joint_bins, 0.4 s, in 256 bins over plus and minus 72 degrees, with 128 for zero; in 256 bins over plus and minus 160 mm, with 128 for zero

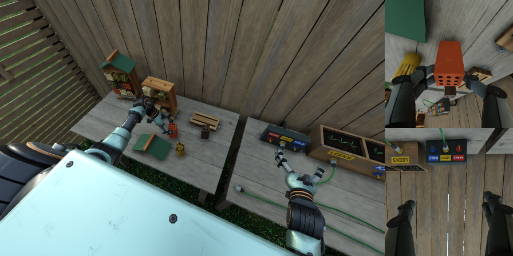R joints -30 4 128 -13 -25 -77, 479 -265 297, 96 -8 -28, 6 100 -7, 126, tips 0 -75 146, 12 74 147, -12 74 147. L joints 14 27 68 -124 77 6, 528 345 109, 22 -45 -87, 93 36 5, 44, tips 0 31 145, 12 -31 146, -12 -30 146. Torso joints 931. Base. Camera 119 30 841, 51 22 -83, 40 -92 0

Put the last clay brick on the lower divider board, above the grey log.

128 128 128 128 128 128 255 128 128 128 128 128 128 128 128 128 117 134 142 130 110 82 59 128 128 128 128 128 128 128 128 128 128 128 128 128
